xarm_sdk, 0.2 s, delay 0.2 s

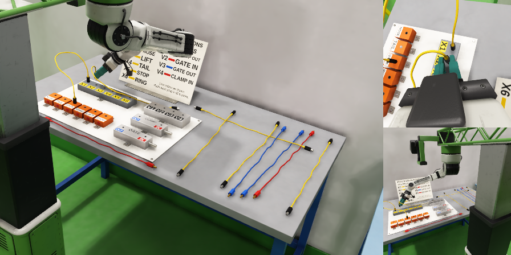R 709 395 944, -28 65 -71, 92 40 1, 15. Base. Camera -672 -840 1813, 75 39 -53, 51 -86 8
arm.set_servo_cartesian([709.1, 395.0, 944.1, 179.4, -45.0, 114.2])
arm.set_gripper_position(132)
base.move(0.0, 0.0, 0.0)

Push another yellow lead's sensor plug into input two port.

arm.set_servo_cartesian([708.2, 397.7, 930.3, 179.0, -44.9, 114.3])
arm.set_gripper_position(0)
